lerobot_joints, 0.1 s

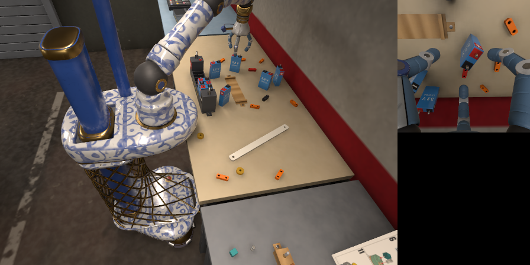R joints -36 55 12 54 -11 72 -13, 519 410 993, 1 0 -100, 51 86 1, 80, tips 0 -48 146, 41 24 146, -41 24 147. Torso joints 586. Base. Camera 80 -659 1607, 15 64 -75, 98 -19 3
{"j1.pos": -36.2, "j2.pos": 54.9, "j3.pos": 12.4, "j4.pos": 54.0, "j5.pos": -10.7, "j6.pos": 71.6, "j7.pos": -12.7, "grip.pos": 56, "thumb_x.pos": 0.0, "thumb_y.pos": -47.8, "thumb_z.pos": 146.4, "index_x.pos": 41.4, "index_y.pos": 24.1, "index_z.pos": 146.2, "middle_x.pos": -41.4, "middle_y.pos": 23.9, "middle_z.pos": 146.5, "t1.pos": 585.6, "forward.pos": 0.0, "left.pos": 0.0, "turn_left.pos": 0.0}

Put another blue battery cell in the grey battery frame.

{"j1.pos": -36.2, "j2.pos": 55.3, "j3.pos": 12.3, "j4.pos": 54.1, "j5.pos": -10.8, "j6.pos": 71.1, "j7.pos": -12.5, "grip.pos": 56, "thumb_x.pos": 0.0, "thumb_y.pos": -48.0, "thumb_z.pos": 146.4, "index_x.pos": 41.7, "index_y.pos": 24.3, "index_z.pos": 146.2, "middle_x.pos": -40.9, "middle_y.pos": 24.0, "middle_z.pos": 146.5, "t1.pos": 585.6, "forward.pos": 0.0, "left.pos": 0.0, "turn_left.pos": 0.0}
